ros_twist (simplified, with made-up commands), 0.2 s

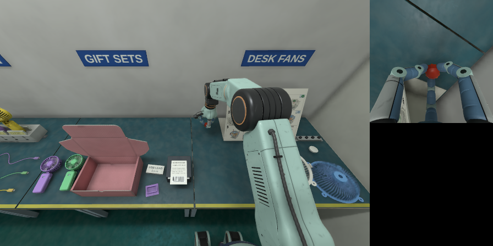R 607 74 84, 1 -1 -100, 100 -1 1, 22, tips 0 -16 145, 17 11 146, -17 10 145. Base. Camera 52 210 708, 67 0 -74, 0 -100 0

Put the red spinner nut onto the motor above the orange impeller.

twist: {linear: {x: -0.144, y: -0.165, z: 0.059}, angular: {x: 0.01, y: 0.00, z: 1.13}}
gripper: {position: 0.021}
thumb: {thumb_x: 0.000, thumb_y: 0.000, thumb_z: 0.000}
index: {index_x: 0.000, index_y: 0.000, index_z: 0.000}
middle: {middle_x: 0.000, middle_y: 0.000, middle_z: 0.000}
cmd_vel: {linear: {x: 0.000, y: 0.000}, angular: {z: 0.00}}
